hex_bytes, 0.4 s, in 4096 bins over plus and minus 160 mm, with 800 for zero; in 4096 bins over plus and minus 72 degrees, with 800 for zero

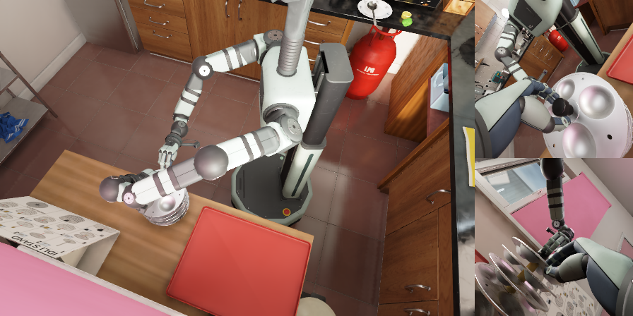R -257 908 462, -16 41 -90, -8 -91 -40, 0, tips 10 33 104, 17 44 105, 4 46 105, -8 36 47. L -276 873 378, 1 100 0, -50 1 -87, 38, tips 13 -15 104, 20 -65 105, 5 -65 105, -9 -34 55. Base. Camera 1049, 0 87 49, 100 0 0

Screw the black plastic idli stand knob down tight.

800800800800800800FFF8008008008008008008008008008008008007FE7EA80080780037C8327F48177FB8008008008007FC80D800800800800800800
